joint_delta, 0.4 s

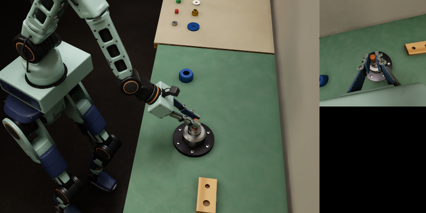R joints -5 27 0 131 138 30 19, 559 142 121, 63 40 -67, 53 -85 0, 19. Torso joints 395. Camera 887 -570 1138, -35 53 -77, 84 55 0

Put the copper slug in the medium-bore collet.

R500498501497497490504515
